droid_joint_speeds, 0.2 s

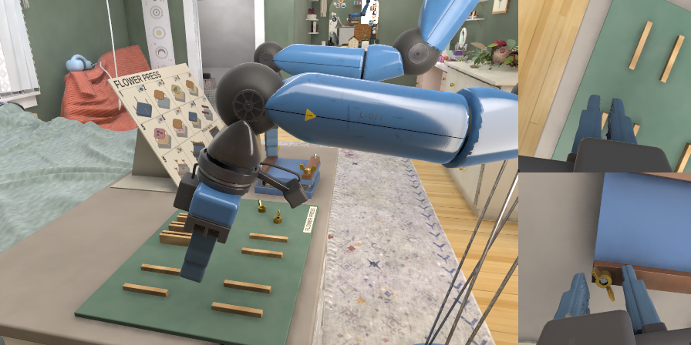R joints 1 21 74 0 -95 162, 561 -222 74, -1 0 -100, -29 96 0, 37. L joints 12 6 94 0 -79 0, 540 310 84, 34 7 -94, 20 -98 0, 11. Torso joints 752. Base. Camera 354 680 362, 24 -90 -36, -97 -25 -2

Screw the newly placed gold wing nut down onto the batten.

[0.00, 0.00, -0.01, 0.00, 0.01, 0.00, 0.51, 0.00, 0.00, 0.00, 0.00, 0.00, 0.00, 0.88, 0.000, 0.000, 0.000, 0.00]
